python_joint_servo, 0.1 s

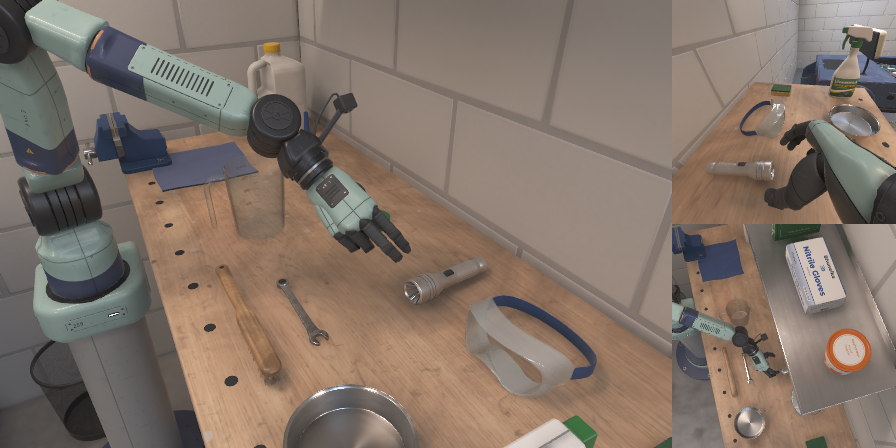R joints -11 25 44 97 113 -27 -64, 474 455 127, 5 61 -79, 99 -11 -2, 67, tips 15 6 125, 24 88 125, 6 88 125, -10 40 66, -21 39 60. Camera 1003 112 518, -78 38 -51, 45 89 -2
arm.servo_j([-0.194, 0.439, 0.765, 1.697, 1.967, -0.478, -1.116])
arm.gripper.move(0.067)
arm.move_thumb(0.015, 0.006, 0.125)
arm.move_index(0.024, 0.088, 0.125)
arm.move_middle(0.006, 0.088, 0.125)
arm.move_ring(-0.010, 0.040, 0.066)
arm.move_little(-0.021, 0.039, 0.060)

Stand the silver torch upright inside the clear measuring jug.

arm.servo_j([-0.123, 0.579, 0.810, 1.637, 1.942, -0.347, -1.318])
arm.move_thumb(0.015, 0.005, 0.124)
arm.move_index(0.024, 0.087, 0.125)
arm.move_little(-0.021, 0.039, 0.059)
